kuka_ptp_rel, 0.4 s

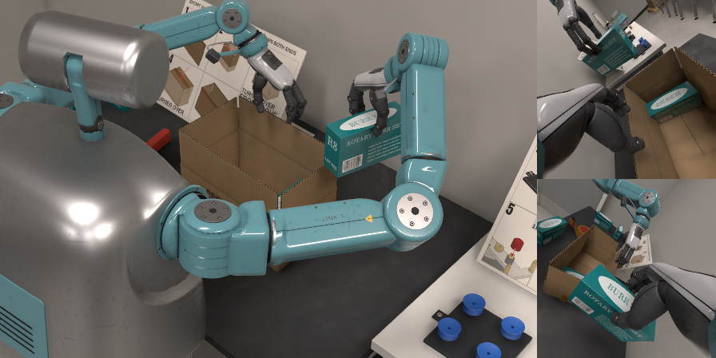R joints 92 47 -50 85 100 -91 -27, 536 -241 1117, 1 0 -100, 39 92 0, 44, tips 15 19 124, 21 77 125, 4 77 125. L joints 93 15 -68 70 95 -75 -31, 563 -6 1029, 2 0 -100, -12 99 0, 57, tips 15 -11 125, 21 -82 126, 4 -83 125. Torso joints 271. Base. Camera -559 -813 1984, 62 46 -64, 59 -81 0

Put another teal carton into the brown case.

R: PTP_REL {A1 -1.11, A2 -0.76, A3 -0.31, A4 -0.38, A5 4.17, A6 -2.30, A7 -8.32}
R: GRIP(29.0)
L: PTP_REL {A1 -0.06, A2 0.04, A3 -0.02, A4 0.09, A5 -0.02, A6 0.04, A7 0.03}
L: GRIP(56.9)
